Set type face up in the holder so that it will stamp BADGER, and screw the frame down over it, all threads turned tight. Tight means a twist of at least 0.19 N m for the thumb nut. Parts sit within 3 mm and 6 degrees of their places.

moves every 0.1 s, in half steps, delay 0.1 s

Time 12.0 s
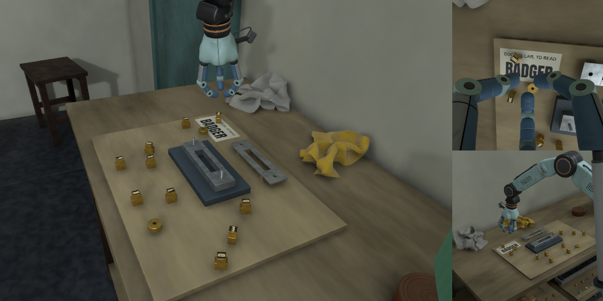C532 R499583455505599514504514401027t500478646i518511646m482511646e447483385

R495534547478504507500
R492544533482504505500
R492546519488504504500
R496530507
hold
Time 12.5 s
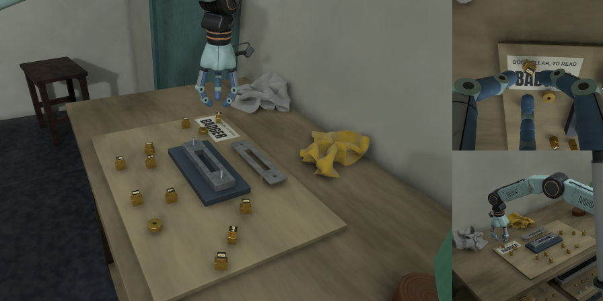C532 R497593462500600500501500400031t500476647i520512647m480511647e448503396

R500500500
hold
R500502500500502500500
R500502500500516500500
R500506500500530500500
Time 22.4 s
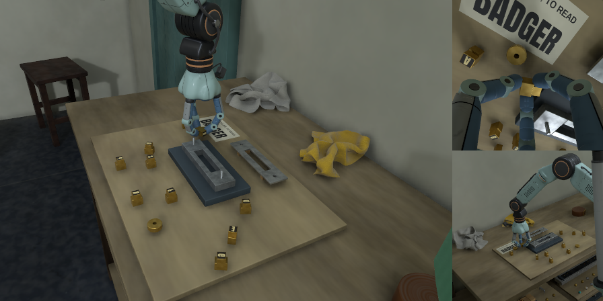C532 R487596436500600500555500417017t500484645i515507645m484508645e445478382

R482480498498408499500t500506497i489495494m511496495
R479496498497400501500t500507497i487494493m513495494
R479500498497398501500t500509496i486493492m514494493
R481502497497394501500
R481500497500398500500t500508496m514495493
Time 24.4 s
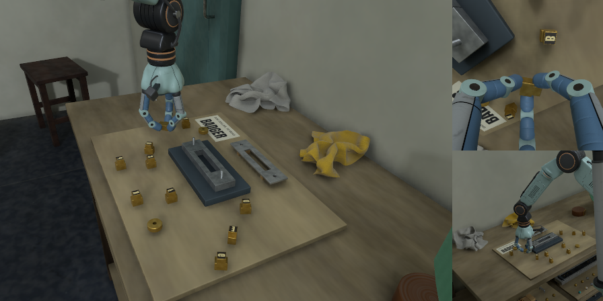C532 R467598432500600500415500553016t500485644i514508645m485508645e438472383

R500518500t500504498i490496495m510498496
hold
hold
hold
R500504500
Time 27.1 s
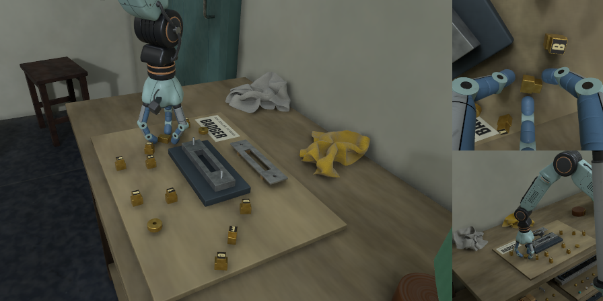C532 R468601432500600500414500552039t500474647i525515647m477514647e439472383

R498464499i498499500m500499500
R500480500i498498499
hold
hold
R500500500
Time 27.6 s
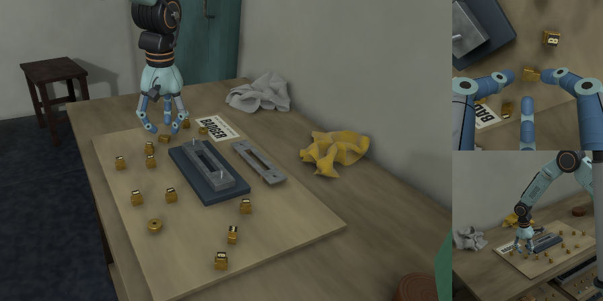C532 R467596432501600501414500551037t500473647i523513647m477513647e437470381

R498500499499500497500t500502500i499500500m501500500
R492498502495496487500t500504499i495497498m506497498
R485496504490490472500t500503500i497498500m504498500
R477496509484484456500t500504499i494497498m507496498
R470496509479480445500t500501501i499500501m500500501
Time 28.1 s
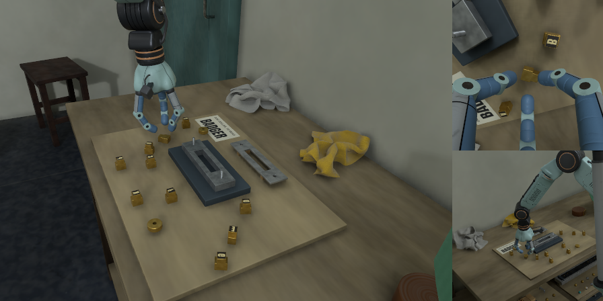C532 R465596432520598494413521545029t500477646i520511646m481511646e431468385

R469496510477480438500t500504499i496498499m505497498
R471498511475480437500t500499501i501501501m498501501
R473500511473482440500t500499500
R474504509474486446500i502501501m497502501
R484520506483492464500
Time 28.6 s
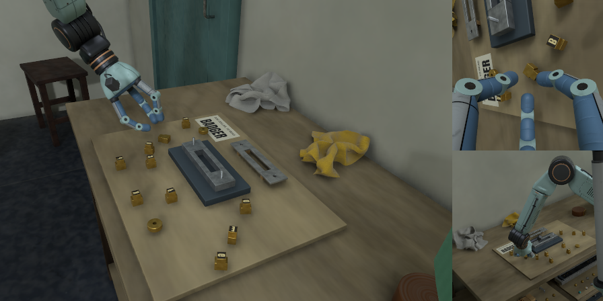C532 R459594434569570482433572519028t500477647i519511646m481511647e415477400

R493534503
R500526500498498496500
hold
hold
hold
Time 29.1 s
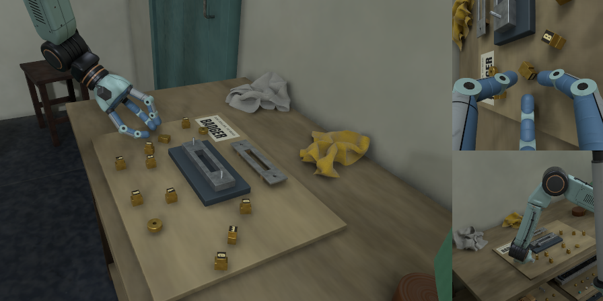C532 R459599435575564482438577515029t500477646i519511647m480511647e413483405

R512508496499504502500
R523516494501508503500
R525518495
R519514496500502500500
R515512496
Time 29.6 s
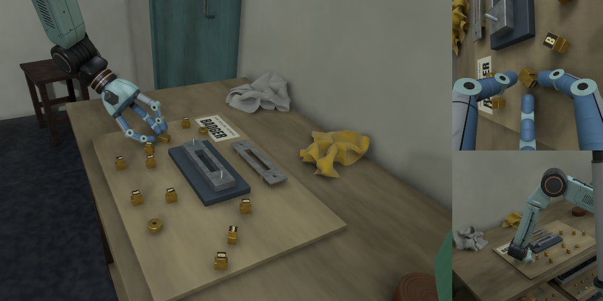C532 R463602434573565479438576518029t500477646i519511647m480511647e417486405

R512512496
hold
Ri501503501
Rm499503501
Ri502505501m499504501
Rt500505500i497501501m503501501
Rm503500501
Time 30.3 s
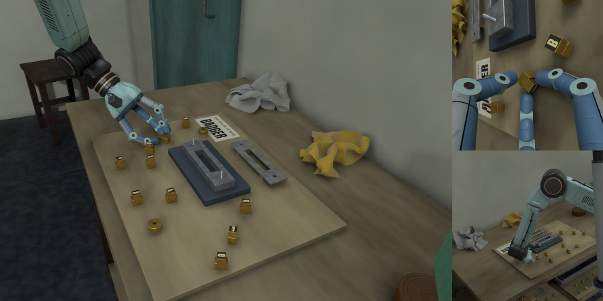C532 R464603433573565479438576518027t500478646i519509646m481509646e418486405

Ri497500501m503500501
Rt500505500i496500500m504499500
Rt500505500i496500500m505499500
Ri496500500
Rt500501500i499502500m501502500
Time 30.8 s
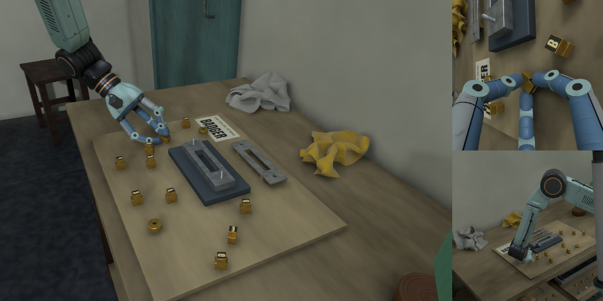C532 R465603433573565479438576518014t500486646i515506646m486506646e418486406

Rt500503498i495499498m505499498
R503500499t500507496i490497495m510496495
R503486499t500510495i486494493m515494492
R503470499500500507500t500509495i485494492m515493491
R504470501499498523500t500506497i485494492
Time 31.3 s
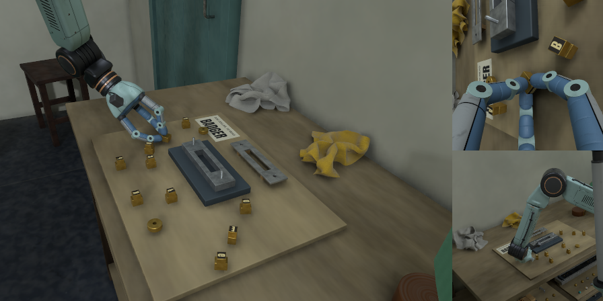C532 R465601433572566479436575518007t500493643i513505645m487505645e418484404

R508478498498496539500m515494492
R513484499496494548500t500504498m515495492
R513488499497492551500
R513492499499490552500i486495493
R513492499499490552500
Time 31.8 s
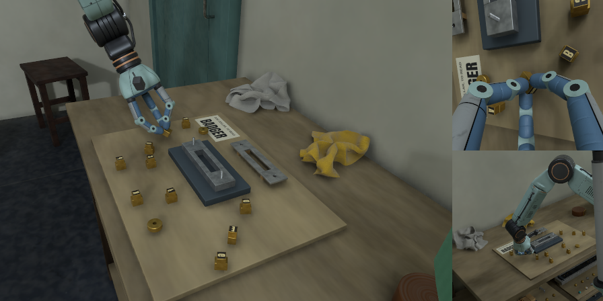C532 R467597433539590480410541511007t500493643i512505645m487504645e427474393

R514492500501490552500t500503499i486496493
R514494500502490550500m514496493
R514500497503490553500
R509508497503490553500i487496493
R511510498506490552500t500502499i487497494m513497494
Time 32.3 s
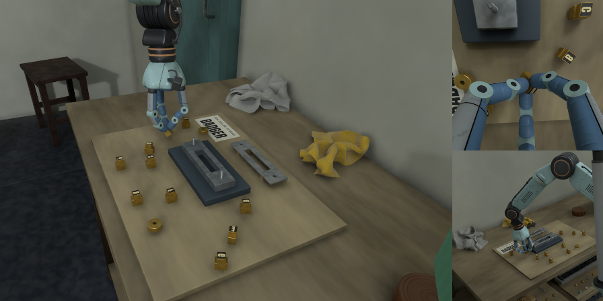C532 R469597433494598483400494503007t500493643i512505645m487505645e439478388

R510512500509490552500i488497494
R508512498509490552500
R508512498510490550500
R509512497510492550500t500501499m512497494
R509514497510492546500
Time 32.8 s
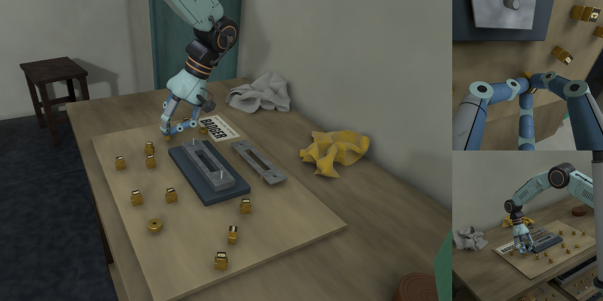C532 R470599433450586488414449493007t500493643i512505645m487505645e454497388

R507516497509494533500i489498494m512498494
R501516498505498518500i488498494
R498510499500500507500t500503499i487497494m514497493
Ri486497493
R500502500500500500500t500503499i486496493m515496492
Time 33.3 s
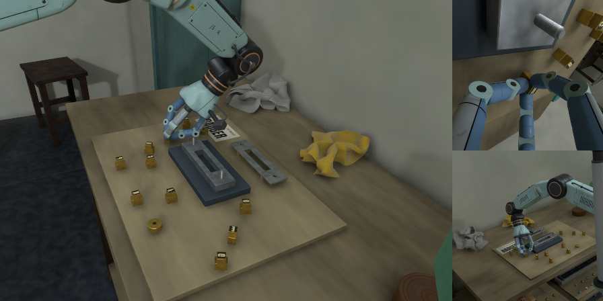C532 R470602433436577489424436488007t500493643i512505645m487505645e458508388

hold
Rt500501499i487497493m513496493
R500504500i487497494
R500508500t500501500m513497494
R500510500i486496493m514496493
R500512500t500502500
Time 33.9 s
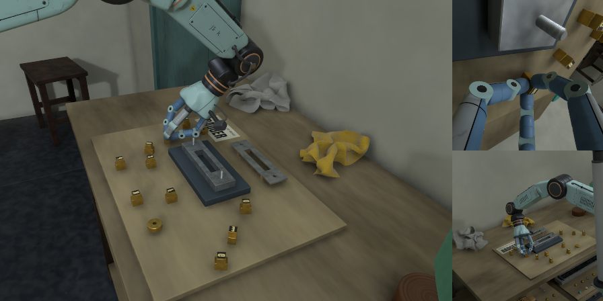C532 R471602433436577490424436488007t500494643i512506645m487506645e459508388

Rt500501500
hold
Rt500499500i487495493m513495493
Rt500498501i488495494
Ri491496496m509496496
R497510501t500500501i497499499m503499499
Rt500500499i501500500m499500500
Rt500498499i502501500m497501500
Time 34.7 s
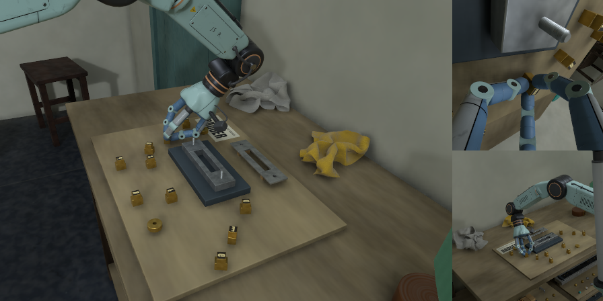C532 R471602433436576490425435488009t500493643i513508645m487508646e459509388

Rt500495500i504502500m496502500
Rt500489502i506503501m494503501
Rt500489503i507503501m494503501
Rt500490503i506503501
Rt500489505i500500501m500500501
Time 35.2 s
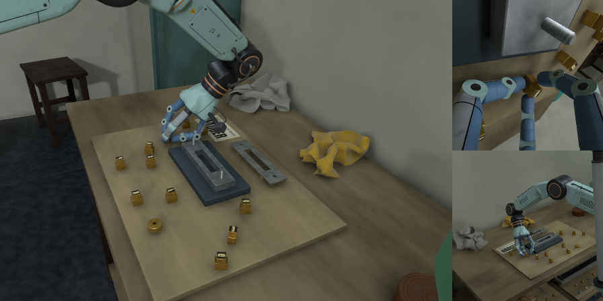C532 R470603433436576490424436488024t500487643i521512646m480512646e459509388

Rt500487505m502499500
Rt500486505
Rt500484506
Rt500483506
R509494501t500481506
R513484502t500480506
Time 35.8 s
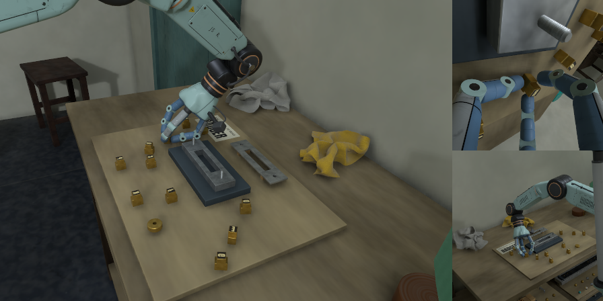C532 R470603433436576490425436488023t500485644i519511647m481511647e459508388

R516478501t500482505
R516476501t500486504
R515476503t500492502
R512476503t500504499
R507484500t500511497
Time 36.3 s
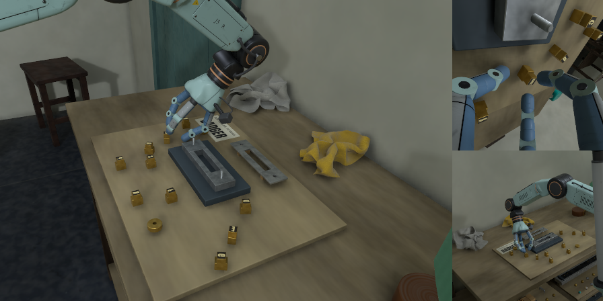C532 R474596434437577490424436488036t500465650i519511647m481511647e459507387

Rt500512497
Rt500508498
Rt500504499
R499502502498504499500t500500499i501501500m498501500
R497500501486518495500
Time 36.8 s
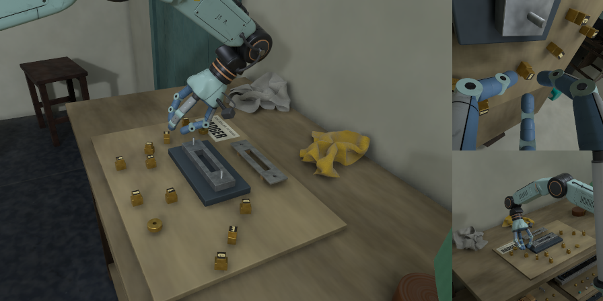C532 R475595434437577490424436488028t500478647i519511647m481511647e459507387

R496500499471536490500
R496500499458556484500t500499500
R494498501451572479500
R493498500449578480500
R491498499447582479500
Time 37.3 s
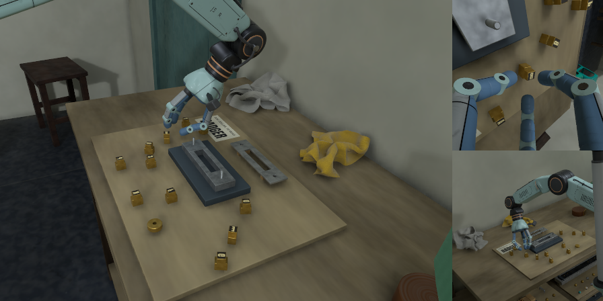C532 R474595434443582491425452546031t500477646i520512647m480512647e456499386

R493500500451582479500
R492500502451586479500
R493500500455586481500
R493498500457586481500
R493498500457588481500
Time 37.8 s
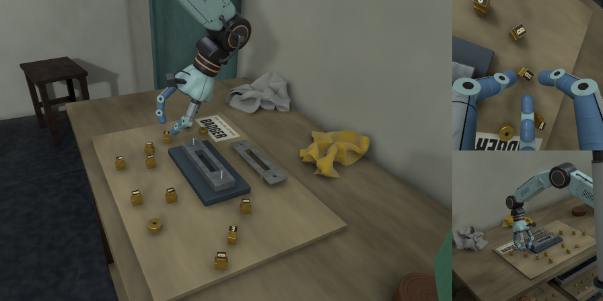C532 R472595434453588493480498598031t500477646i520512647m480512647e452490385

R493498500460590480500
R491500499462592481500
R491500499466590482500
R493500500468592483500
R493500500471592483500
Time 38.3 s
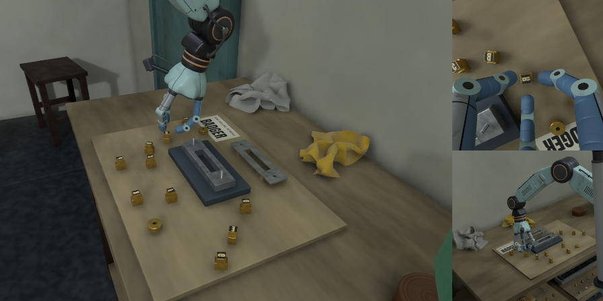C532 R470595433465593494562528574031t500476646i520512647m480512647e448483384

R493500500472592484500
R493500500472594484500
R493498500477596484500
R492498502480598484500
R491500499481596485500
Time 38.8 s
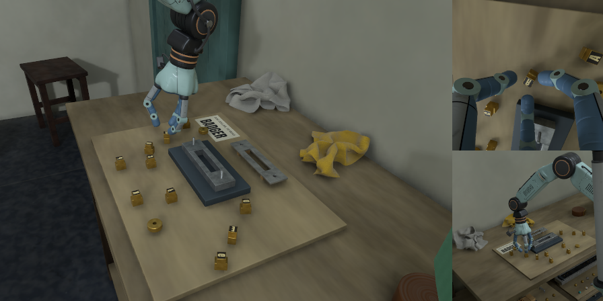C532 R468595433476597496597524491031t500476646i520512647m480512647e444477383

R491500499484596484500
R493500500486596485500
R493500500487598487500
R491500499490598486500
R493500500493598486500
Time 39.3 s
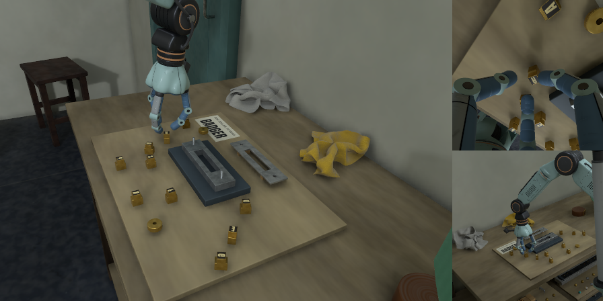C532 R466596433488599498554505416031t500476646i520512647m480512647e440472382

R490500500495600487500
R491500499498596489500
R494500501500578490500
R494500501500556493500
R497500501501530496500
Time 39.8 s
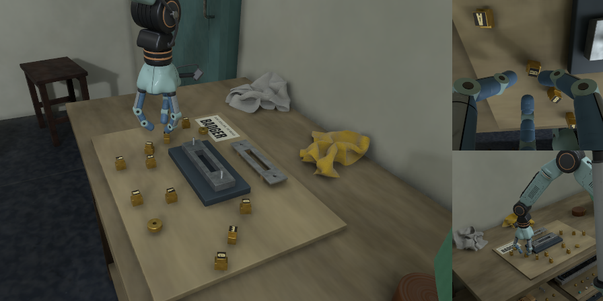C532 R465596433499600500475500403031t500476646i520512647m480512647e436469382

hold
R500500500500502500500
hold
R501502498
R511506495499502502500
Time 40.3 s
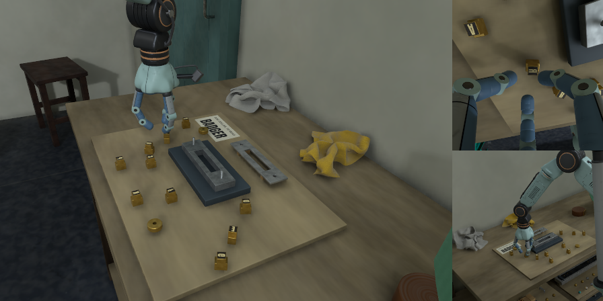C532 R465596433500600500467500406031t500476646i520512647m480512647e436469382

R520512492499506502500
R516518494
R507520497
R501520498
R501518498
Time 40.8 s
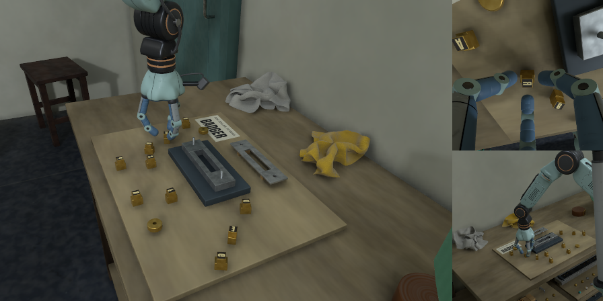C532 R467600432499600500464499407031t500476646i520512647m480512647e439472383

R500512500
hold
hold
hold
Rt500504500i495497500m504498500
hold
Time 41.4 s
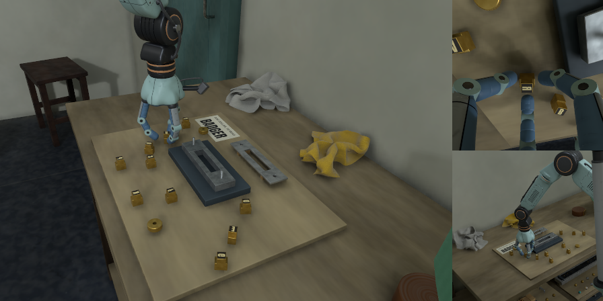C532 R467602432499600500464500407030t500477646i519512647m480512647e439473384

Rt500504500m504498500
Rt500504500i495497499m504497500
Rt500499500i499499499m504497500
Rt500501499i497498498m502499499
Rt500505498i493495497m505497497
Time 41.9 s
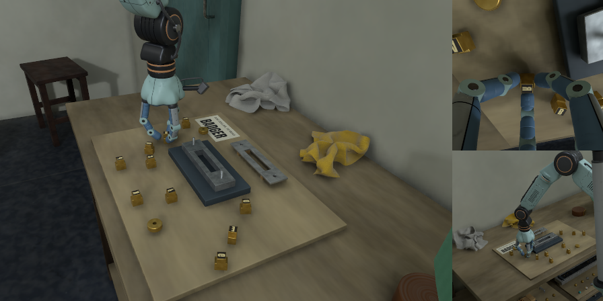C532 R467602432499600500464500407020t500480647i515509647m486508647e439473384

Rt500510496i489493494m509495494
R500488500t500511496i489492494m510495495
R500464500i490491494
R501442498500498500500t500507497i493492496m505498498
R502424497500494500500i492492495m505497497
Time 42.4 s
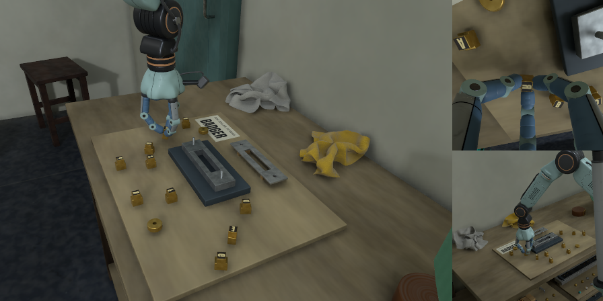C532 R468595432499600500465500406010t500484645i511508645m491505643e437469381

R512432489500472500500
R527458475498436499500
R537482463498412499500
R540494459498402499500
R540500459500402500500
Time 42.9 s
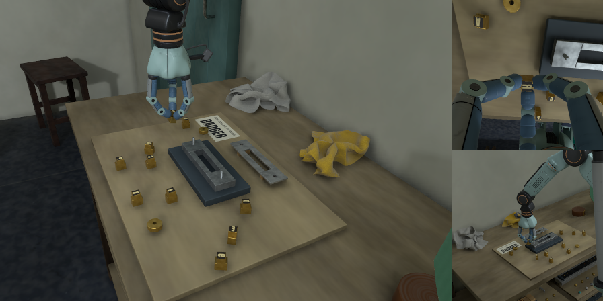C532 R475584425500600500524500403010t500484645i511508645m492505643e437463373

R540500459500400500500
R540500459498400499500
R540500459498400499500i492491495m504497498
R540500462498400499500
R539502461498404499500
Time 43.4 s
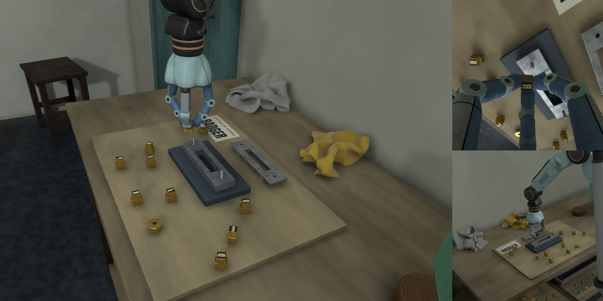C532 R486585414500600500592500461010t500484645i511507646m491505643e442463368

R529514471498426499500
R515532486500462500500
R505534496500488500500
R500518500
hold
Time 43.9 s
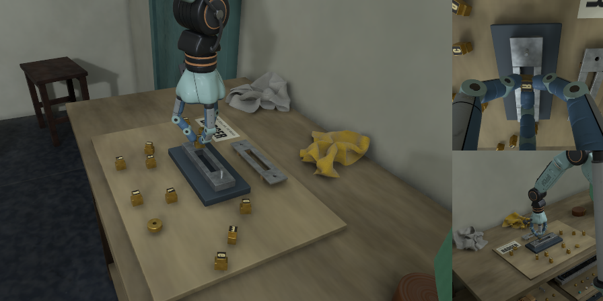C532 R490590410499600500600501495010t500484645i511507646m491505643e446466368

R498500499501500498500i493491495m504496498
hold
hold
R501510498499496502500
R504522498497492501500
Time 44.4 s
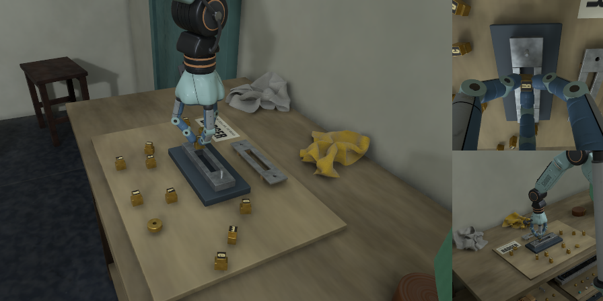C532 R490591410500600500600500497010t500484645i511507646m491504644e446466368

R503524499498494499500
R499518502
R497516501
R499514502
R499508502
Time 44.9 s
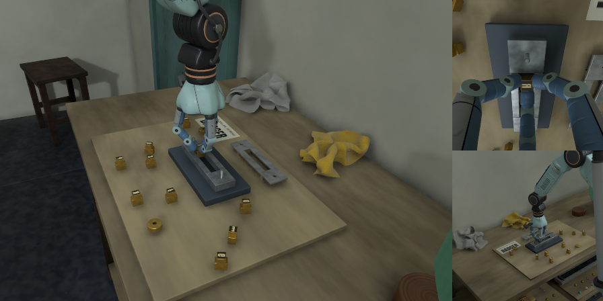C532 R490596410500600500600500499010t500484645i512507646m492504644e448469370

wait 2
Rt500504499i496495498m501498499
Rt500499500i499500500m501500500
Rt500498500i502501500m498501500
Rt500496500i504502500m496502500
R500504500t500493500i508504500m492505501
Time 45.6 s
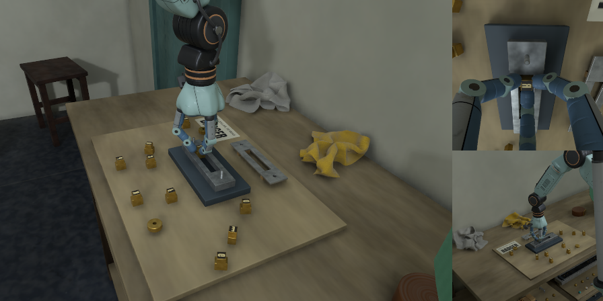C532 R490596410500600500600500499012t500482645i512508646m491505644e448469370

Rt500492501i509505501m491505502
R500502500t500491502i510505501m492505502
Rt500491502i508505501
Rt500492502i507504501m497502501
Rt500498501i499500500m501500500
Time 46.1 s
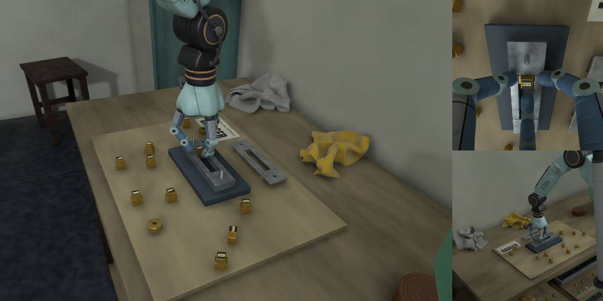C532 R490596410500600500600500499032t500475645i522513646m481511646e448469370

R499490497500498500500t500504499i492496498m506497498
R501468496t500509498i487493496m511494496
R508456474500488500500t500510497i488493495m511494495
R520464439500470500500i492495497m507496497
R530480409499458502500t500495503i508504504m491505504
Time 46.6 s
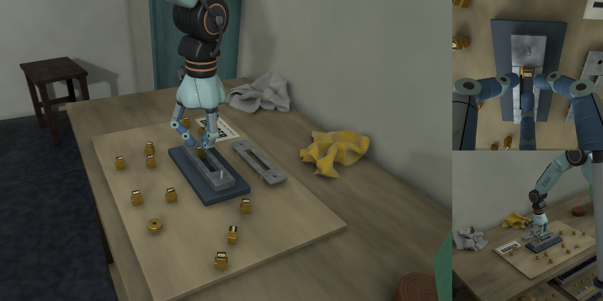C532 R491590406500600500600500507012t500483644i511507642m490506642e446464365

R534492395499452502500
R536498389498448499500
R535500388498448499500
R535500391497450501500t500499500
R535500391497448501500
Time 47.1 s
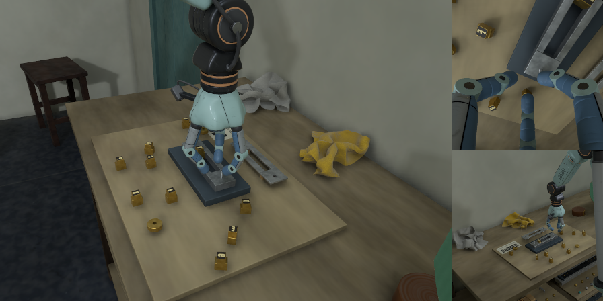C532 R500588377500600500586500550030t500477647i520512647m481511647e449461351

R533504397498450499500
R528512408498456499500
R520526434497468501500
R510538471497484501500
R503534492498496499500
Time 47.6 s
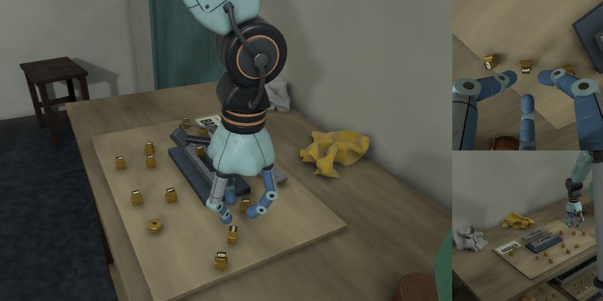C532 R508592355499600500562500579031t500476647i520512647m480511647e455464343

R500518500
hold
hold
hold
R494510508
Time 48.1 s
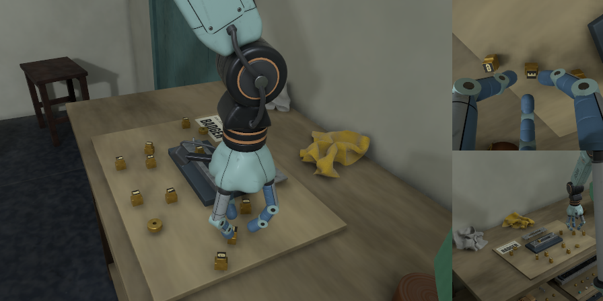C532 R508596354500600500561500579031t500476647i520512647m480511647e456465343

R489522512500498500500
R492526509
R498522503
R500514500
R500506500
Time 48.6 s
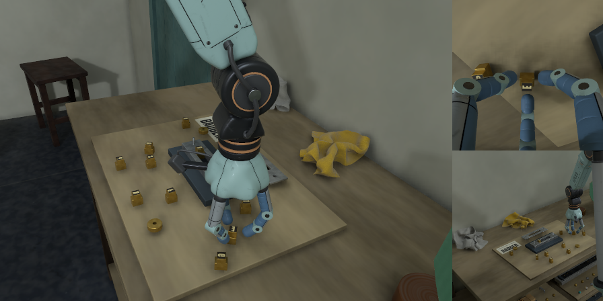C532 R507601356500600500561501579031t500476647i520512647m480511647e458467345

hold
hold
Rt500505500i495497500m505497500
hold
Rt500505500
Rt500505500i495497500m505497500
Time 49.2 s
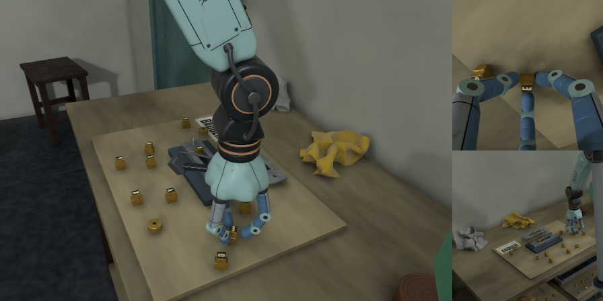C532 R507601356500600500561500579021t500481647i516509647m484509647e458468345

Rt500502499i497498499m503498499
Rt500505498i493496497m507496497
R500496500t500505497i493496496m506496496
R500476500t500505498m506496497
R499450502t500506498i494496497m506497497
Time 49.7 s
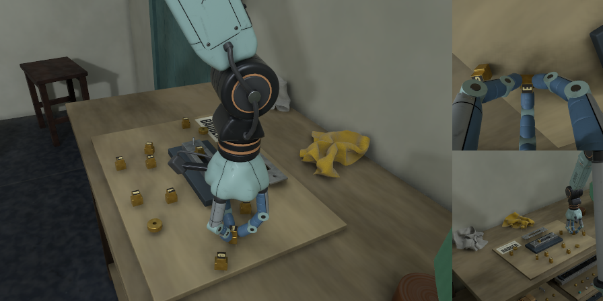C532 R507599356500600500561500579013t500484646i513507646m488507645e457466344

R497428508500504500500i493496497m506496497
R494422520500512500500t500507497i493495496m507496496
R484446556502530501500t500507497i492494496m508495496
R472476595502548501500t500508496i491493495m509494495
R469494614500558500500t500509496
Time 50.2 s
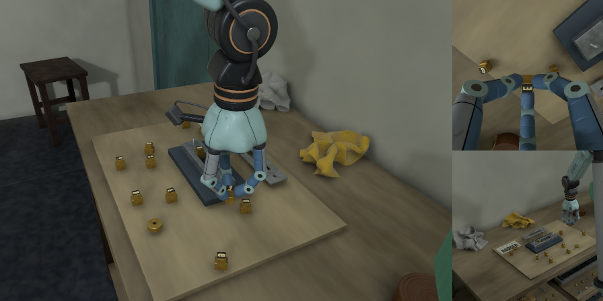C532 R503584368500600500577500564012t500485646i512507646m489506645e447458347

R468500616501560498500
R465500616503562499500
R466500615504560501500
R467502613503558499500
R472506599503552499500
